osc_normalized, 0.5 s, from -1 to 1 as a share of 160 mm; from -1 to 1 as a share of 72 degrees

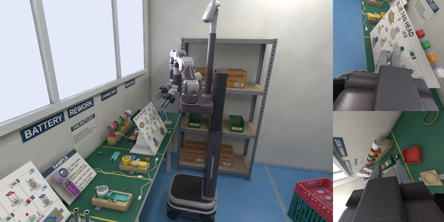R 418 -234 248, 61 53 -58, -23 -59 -78, 43. L 281 85 264, 35 77 -54, 93 -33 13, 15. Base. Camera -45 1506 744, 19 -92 -33, -98 -21 2

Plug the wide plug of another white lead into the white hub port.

[-0.373, -0.012, -0.224, 0.314, 0.250, -0.185, 0.02, 0.002, -0.456, 0.623, -0.004, 0.066, -0.191, 0.99, 0.000, 0.000, 0.000]
